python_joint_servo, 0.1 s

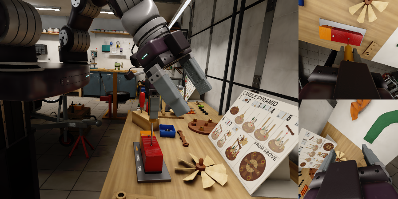R joints 15 -17 65 94 69 0 -39, 475 -302 322, 60 -16 -78, -60 -74 -31, 84. L joints -32 31 31 86 0 32 42, 411 -34 203, 1 0 -100, 16 -99 0, 27. Torso joints 873. Base. Camera 388 -634 386, 1 98 -22, 100 0 5
right.servo_j([0.265, -0.302, 1.139, 1.633, 1.205, -0.002, -0.687])
right.gripper.move(0.084)
left.servo_j([-0.566, 0.539, 0.542, 1.493, -0.001, 0.559, 0.729])
left.gripper.move(0.027)
torso.move(0.873)
base.move(0.000, 0.000, 0.000)

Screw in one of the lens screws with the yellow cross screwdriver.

right.servo_j([0.265, -0.304, 1.142, 1.632, 1.205, -0.001, -0.687])
left.servo_j([-0.564, 0.536, 0.543, 1.496, 0.005, 0.553, 1.211])
left.gripper.move(0.000)
